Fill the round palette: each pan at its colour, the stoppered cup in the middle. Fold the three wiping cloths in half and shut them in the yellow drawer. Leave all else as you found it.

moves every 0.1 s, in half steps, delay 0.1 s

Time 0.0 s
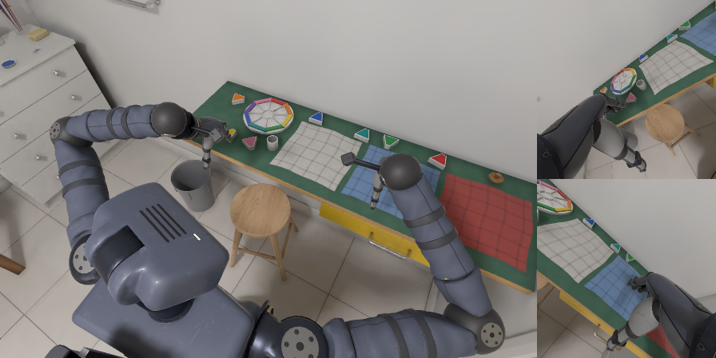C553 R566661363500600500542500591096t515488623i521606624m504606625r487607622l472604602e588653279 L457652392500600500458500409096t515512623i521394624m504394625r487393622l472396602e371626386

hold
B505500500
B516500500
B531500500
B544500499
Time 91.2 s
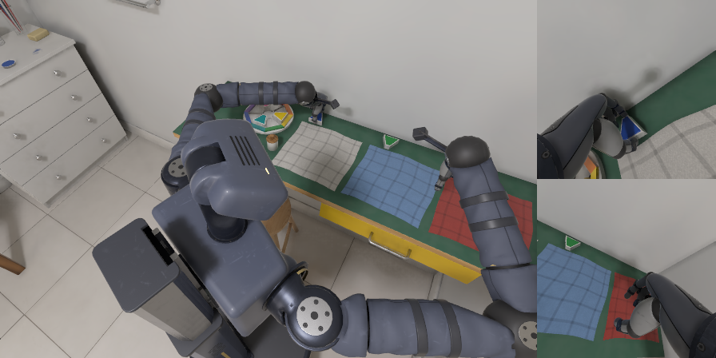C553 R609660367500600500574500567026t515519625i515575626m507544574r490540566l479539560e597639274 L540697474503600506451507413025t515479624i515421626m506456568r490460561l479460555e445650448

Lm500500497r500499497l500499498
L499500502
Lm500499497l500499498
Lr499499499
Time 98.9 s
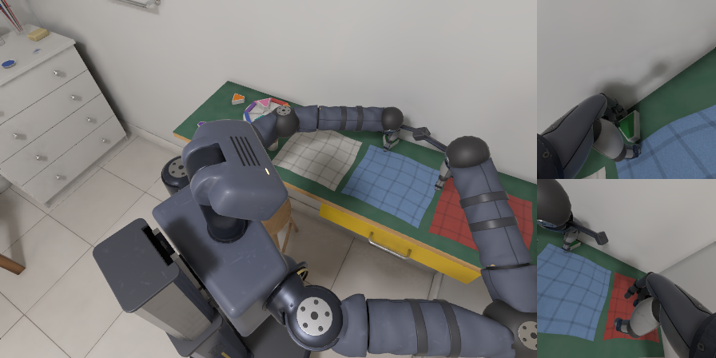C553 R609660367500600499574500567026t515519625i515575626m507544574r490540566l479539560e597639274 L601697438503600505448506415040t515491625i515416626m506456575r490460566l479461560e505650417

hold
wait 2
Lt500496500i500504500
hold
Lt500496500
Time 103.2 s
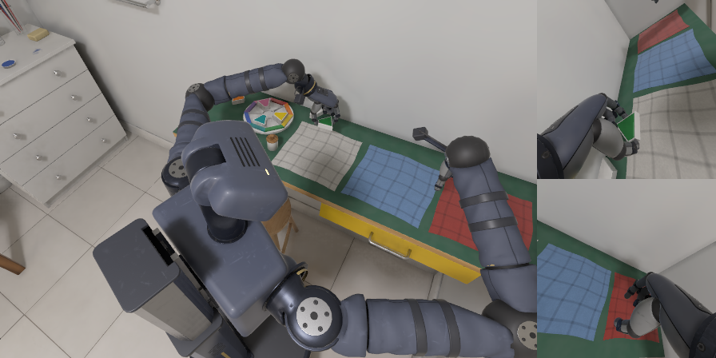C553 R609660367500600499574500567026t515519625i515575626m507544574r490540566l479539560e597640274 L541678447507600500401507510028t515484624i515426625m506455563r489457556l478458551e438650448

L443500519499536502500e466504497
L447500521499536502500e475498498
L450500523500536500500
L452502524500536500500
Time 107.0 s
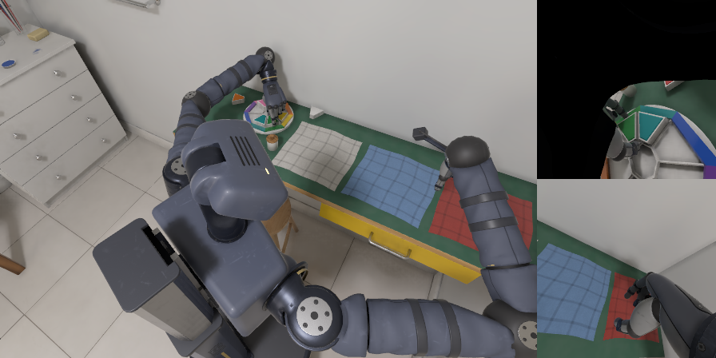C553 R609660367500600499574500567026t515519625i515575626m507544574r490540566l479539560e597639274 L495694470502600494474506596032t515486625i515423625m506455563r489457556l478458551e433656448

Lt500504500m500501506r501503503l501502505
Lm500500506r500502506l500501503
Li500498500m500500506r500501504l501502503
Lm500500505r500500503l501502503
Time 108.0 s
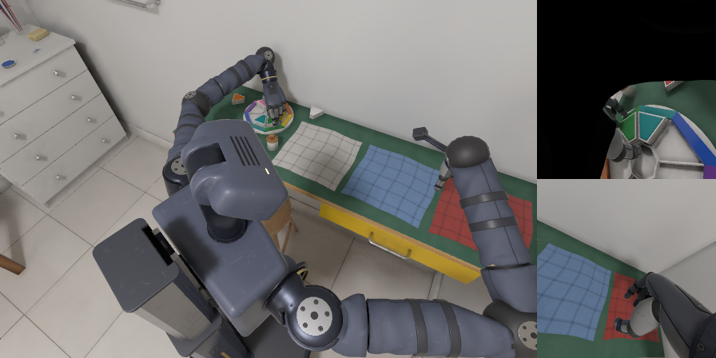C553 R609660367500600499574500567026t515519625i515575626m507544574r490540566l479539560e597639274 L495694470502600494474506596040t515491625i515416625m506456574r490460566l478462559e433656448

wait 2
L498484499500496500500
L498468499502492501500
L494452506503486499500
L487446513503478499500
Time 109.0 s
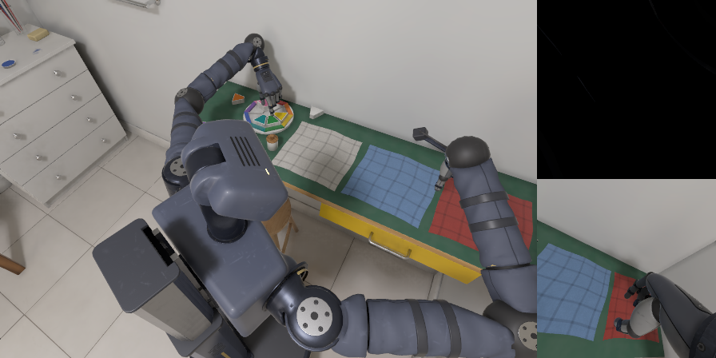C553 R609660367500600500574500567026t515519625i515575626m507544574r490540566l479539560e597639274 L490682475502600496453505588040t515491625i515416625m506456574r490460566l478461560e428653447

L462498542500466500500e469488497
L462498542502468501500e471488493
L462498542502468501500
L462498542500468500500
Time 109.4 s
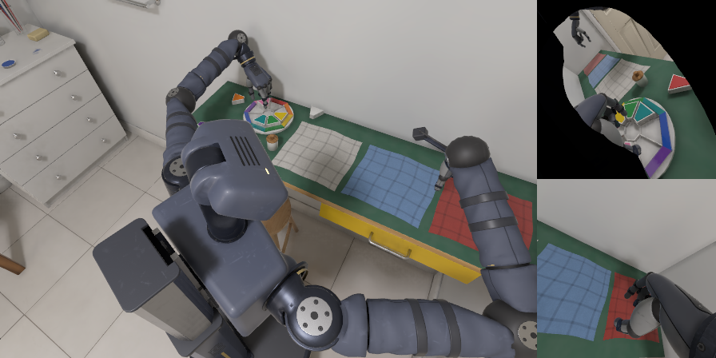C553 R609660367500600499574500567026t515519625i515575626m507544574r490540566l479539560e597639274 L483682483503600496435505576040t515491625i515416625m506456574r490460566l478461560e422651446

L463498543500468500500
L463498543502468501500
L464498541502466501500
L463498540502466501500
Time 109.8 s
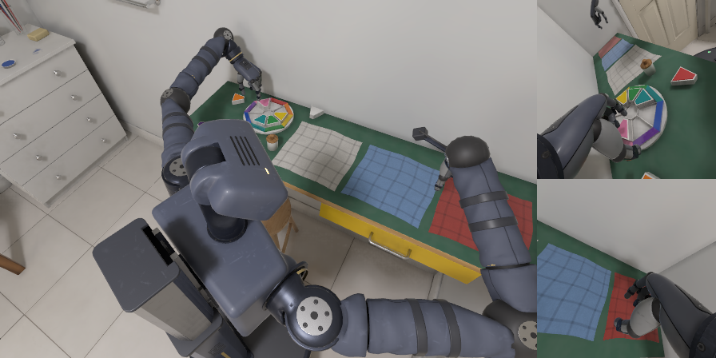C553 R609660367500600499574500567026t515519625i515575626m507544574r490540566l479539560e597639274 L475682492504600497419505558040t515491625i515416625m506456574r490460566l478461560e418651445

L462498542502468501500
L462498542500468500500
L463500543500468500500
L465506540502470501500
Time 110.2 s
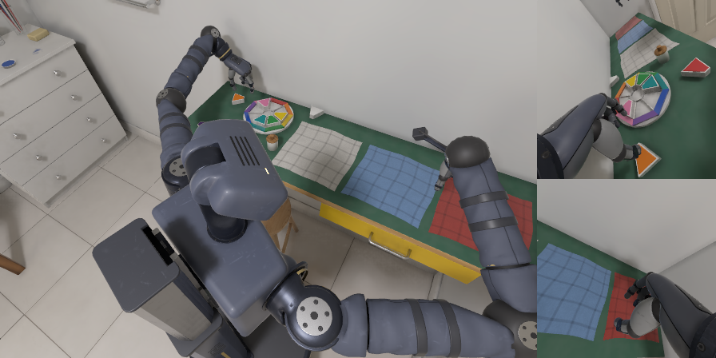C553 R609660367500600499574500567026t515519625i515575626m507544574r490540566l479539560e597639274 L466681502504600498406504533040t515491625i515416625m506456574r490460566l478461560e415650444

L475526529502478501500
L485544516502486501500
L496544507
L499530502
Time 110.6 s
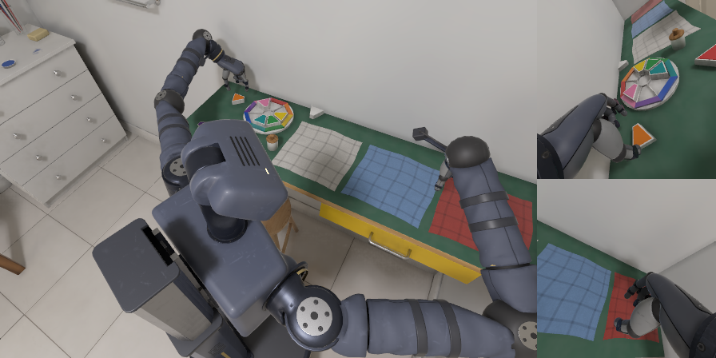C553 R609660367500600500574500567026t515519625i515575626m507544574r490540566l479539560e597639274 L460685509504600499402504517040t515491625i515416625m506456574r490460566l478461560e413652444

L498514499
hold
hold
hold
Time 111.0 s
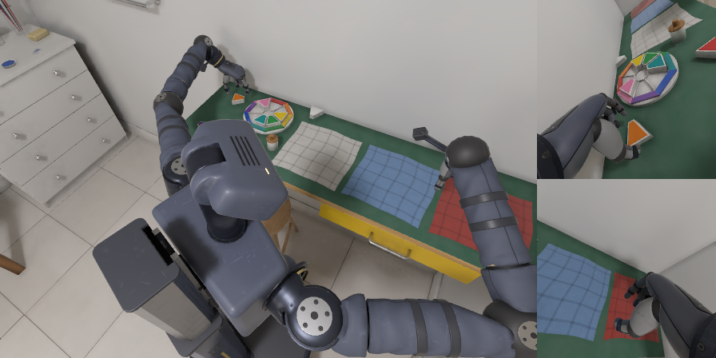C553 R609660367500600499574500567026t515519625i515575626m507544574r490540566l479539560e597639274 L460691509503600500401503516040t515491625i515416625m506456574r490460566l478461560e412653443

L502508501
L502516501
L502524501
L502526501
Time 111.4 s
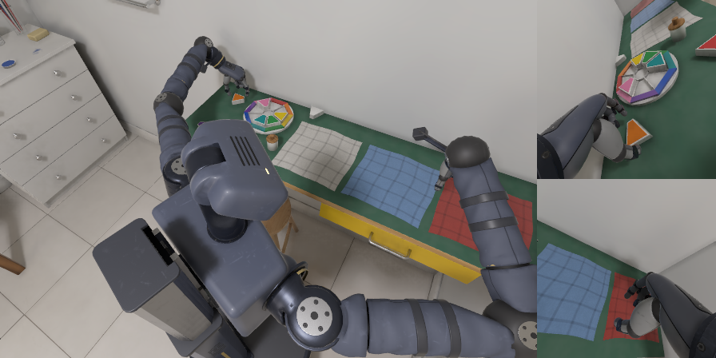C553 R609660367500600499574500567026t515519625i515575626m507544574r490540566l479539560e597639274 L460692509503600500401503516040t515491625i515416625m506456574r490460566l478461560e412654443

L502522501
L500514500
L500508500
hold
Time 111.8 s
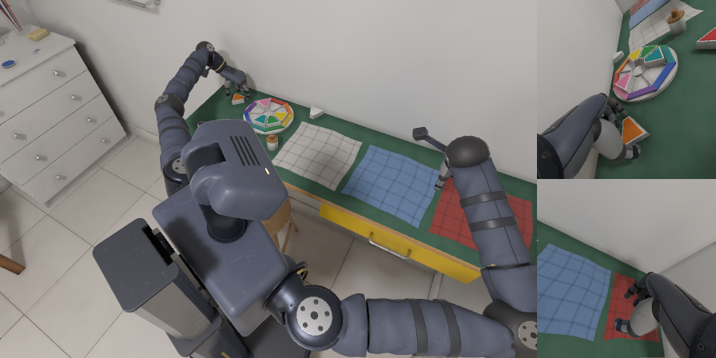C553 R609660367500600499574500567026t515519625i515575626m507544574r490540566l479539560e597639274 L460697510503600500401503516040t515491625i515416625m506456574r490460566l478461560e412655443

hold
hold
Lt500496500i500505500
hold
Lt500496500i500505500
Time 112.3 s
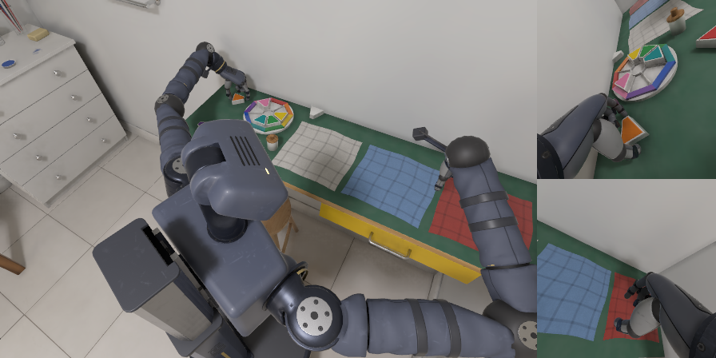C553 R609660367500600499574500567026t515519625i515575626m507544574r490540566l479539560e597639274 L460697510503600500401503516037t515489625i515418625m506456574r490460566l478461560e412655443

Lt500497500i500505500
Lt500497500i500505500
Lt500496500i500505500
Lt500496500i500506500
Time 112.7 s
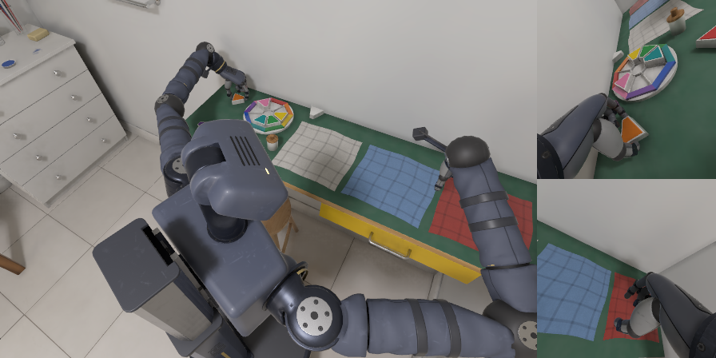C553 R609660367500600499574500567026t515519625i515575626m507544574r490540566l479539560e597639274 L461697510503600500401503516030t515485625i515424626m506456574r490460566l478461560e412655443

Lt500499500i500503500
Lt501494499i501507499m500500499r500499499l501500499
Lt501489498i501512497m500500497r500500497l501500497
Lt501487498i502513497
Lt500485498i501513498m500500497r500500497l501500497
Lm500500497r500500497
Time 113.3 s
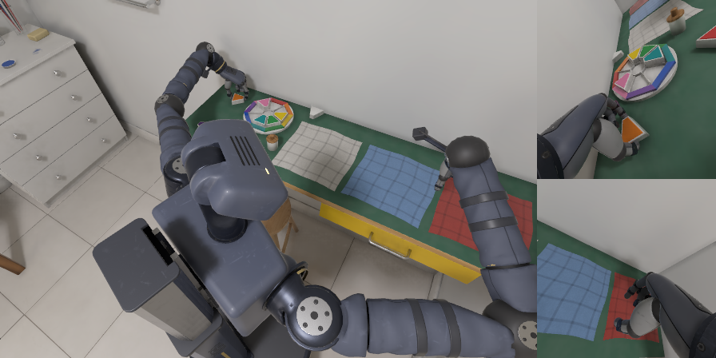C553 R609660367500600499574500567026t515519625i515575626m507544574r490540566l479539560e597639274 L460697510503600500401503516028t515485624i515427625m506456572r490460563l479461557e412655443

Lt501485498m500500497r500500497l500500498
Li502514497m500500497r500500497l500500498
L499494497
L498486496t501486498m500500497r500499497l500499498e494488501
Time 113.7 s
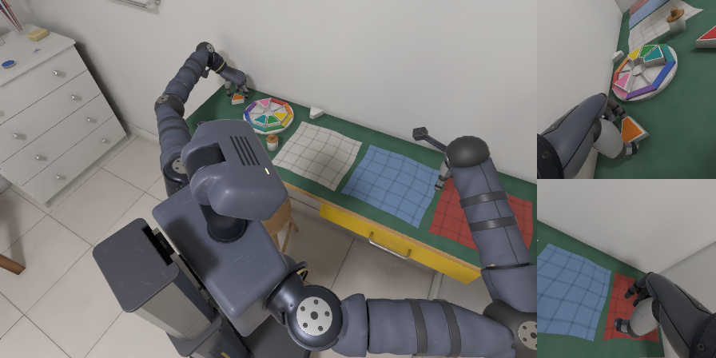C553 R609660367500600499574500567026t515519625i515575626m507544574r490540566l479539560e597639274 L460697510503600500401503516028t515484624i515426625m506456567r490460560l479461554e412655443

L494474491500502500500
L489468484500506500500m500500497l500499498
L481472474500512500500
L474486467500520500500m500499498r500499499l500499499
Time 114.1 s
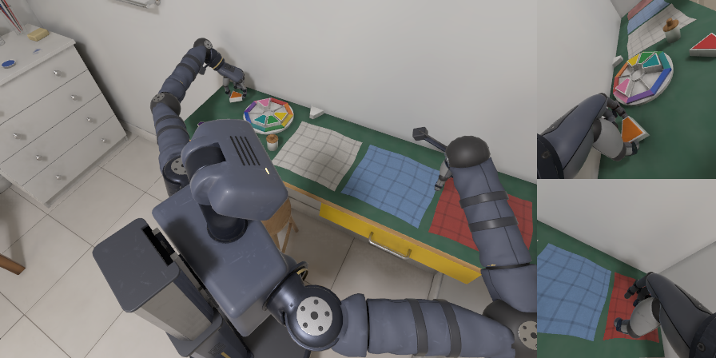C553 R609660367500600499574500567026t515519625i515575626m507544574r490540566l479539560e597639274 L459692507503600500402503519028t515484624i515426625m506456564r490459557l479459552e410653442

L468496461500524500500
L467500458498526499500
L467500458498526499500t502486498r499498499
L469500459500526500500
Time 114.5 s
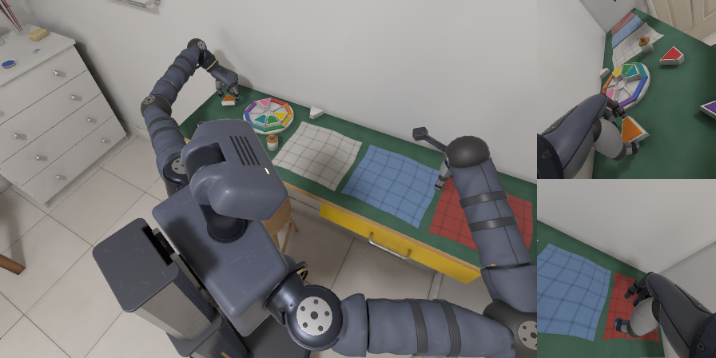C553 R609660367500600499574500567026t515519625i515575626m507544574r490540566l479539560e597639274 L452691498503600499407504537028t515484624i515426625m506455563r490459556l478459551e403652439

L471502463500524500500
L474510467499520502500
L482518477499514502500
L491526487
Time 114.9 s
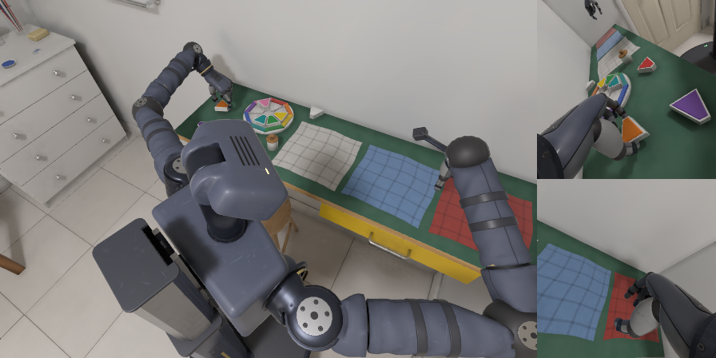C553 R609660367500600499574500567026t515519625i515575626m507544574r490540566l479539560e597639274 L447692492503600499414503550028t516484624i515427625m506455563r490457556l478459551e397652436

L498524496498502499500
L500516500
L500508500
L500504500
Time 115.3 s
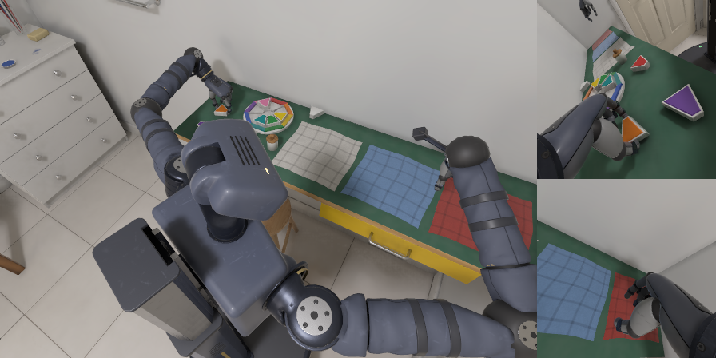C553 R609660367500600499574500567026t515519625i515575626m507544574r490540566l479539560e597639274 L446697490503600498415504553028t516484624i515427625m506455563r490457556l478459551e396652435

hold
hold
Lt500489499i501510499
Lt500496500i500503500
L500498500t500501500i500499500
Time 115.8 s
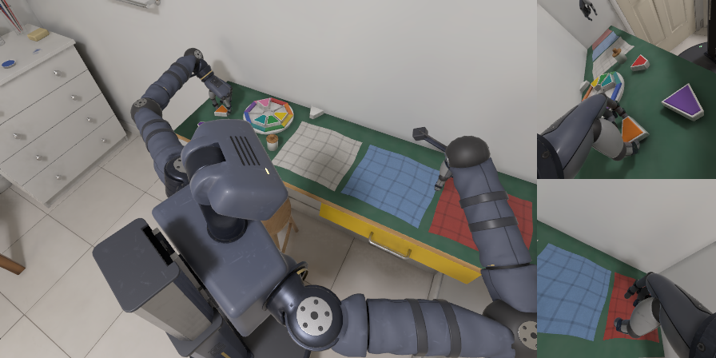C553 R609660367500600499574500567026t515519625i515575626m507544574r490540566l479539560e597639274 L446697490503600498415504553029t516484624i515426625m506455563r490457556l478459551e396652435

Lt500502500i500498500
Lt500503500i500497500
Lt500504500i500496500
Lt500506500i500492500m500501505r500502504l500500503
Lt500503500m500501506r500501504l500501503
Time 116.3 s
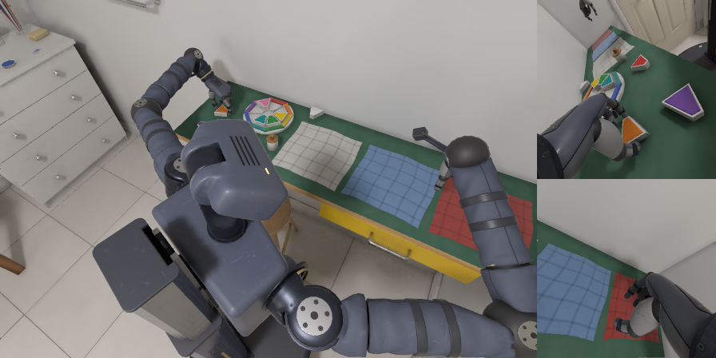C553 R609660367500600499574500567026t515519625i515575626m507544574r490540566l479539560e597639274 L446697490503600498415504553034t516488625i515422626m506455563r490457556l478459551e396652435

Lm500500506r500502507l501502506
Lm500500506
Lm500500505r500499503l500500503
Lr500500502l500500502
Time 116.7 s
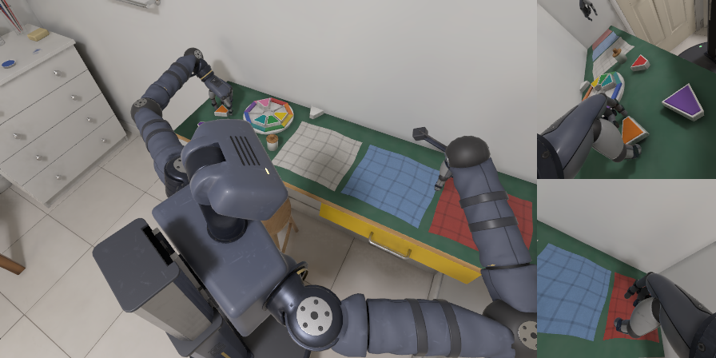C553 R609660367500600499574500567026t515519625i515575626m507544574r490540566l479539560e597639274 L446697490503600498415504553040t516491625i515416626m506456569r490459562l478460556e396652435

Lm500500502r500500502
hold
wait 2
L500490500
L498478499
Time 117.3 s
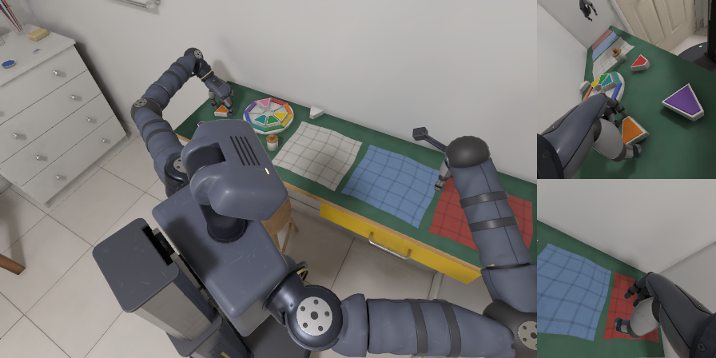C553 R609660367500600499574500567026t515519625i515575626m507544574r490540566l479539560e597639274 L446697490503600498415504553040t516491625i515416626m506456574r490459565l478461559e396652435

L498462496
L495454492
L486460481
L473474468
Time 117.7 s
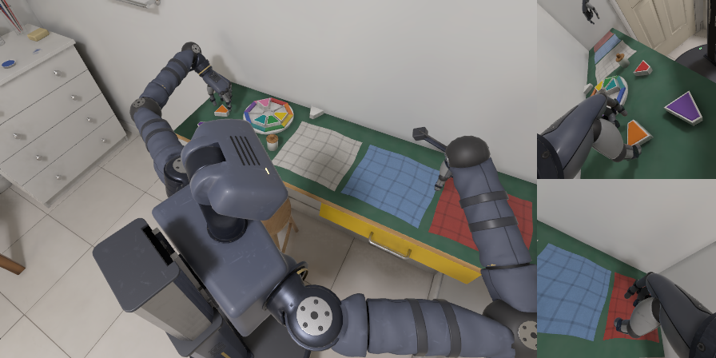C553 R609660367500600499574500567026t515519625i515575626m507544574r490540566l479539560e597639274 L445690489503600498415504553040t516491625i515416626m506456574r490459565l478461559e396651435

L466486460500498500500
L464496456
L464500456
L464500456
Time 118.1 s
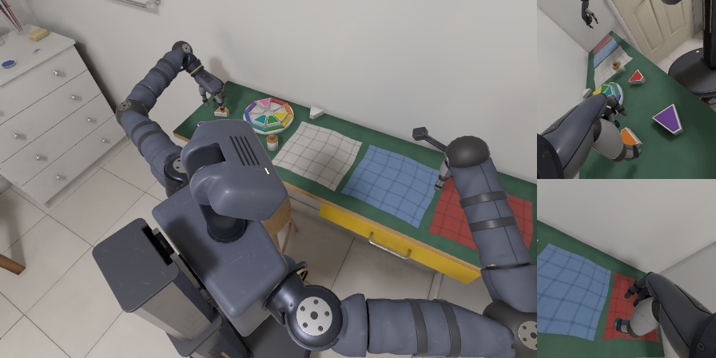C553 R609660367500600499574500567026t515519625i515575626m507544574r490540566l479539560e597639274 L438686481503600499415503552040t516491625i515416626m506456574r490459565l478461559e386648428

L464500456e459492460
L466502457498498499500
L470508465
L477518473
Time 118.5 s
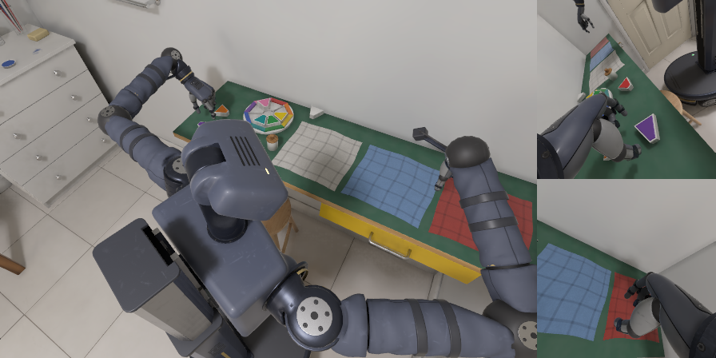C553 R609660367500600499574500567026t515519625i515575626m507544574r490540566l479539560e597639274 L431687472503600499414503552040t516491625i515416626m506456574r490459565l478461559e377646419

L490520486
L498518496
L499510502
hold
